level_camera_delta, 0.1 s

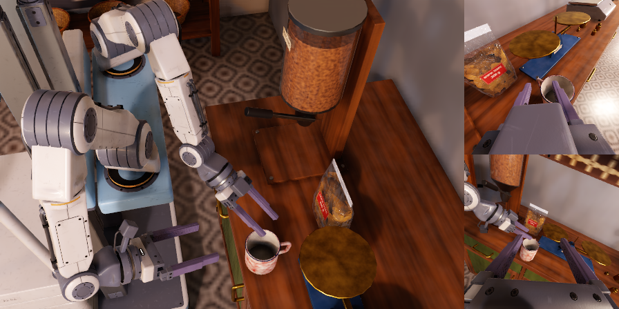R -55 857 406, 87 28 41, 48 -24 -84, 80. L 88 994 520, 68 55 -49, -58 0 -81, 44. Camera 1938, 0 81 59, 100 -1 0

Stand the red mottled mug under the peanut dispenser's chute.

R500500500 L501502499500500500500
